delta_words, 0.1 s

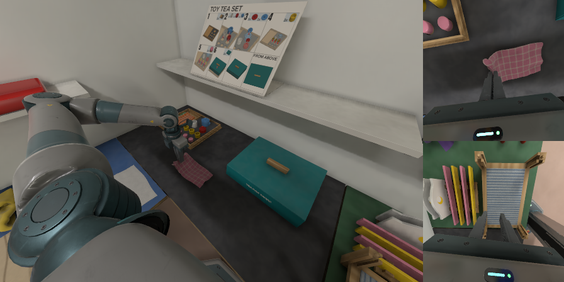R 515 396 -55, -2 100 2, -77 0 -64, 37. L -160 560 478, 3 100 2, 73 0 -69, 3. Base. Head 38 42. Camera 1378, 0 67 74, 100 0 0

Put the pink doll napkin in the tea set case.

R right 0 L right 4 up 15 near 2 tipaway 0 open 3 B500500500 E500500
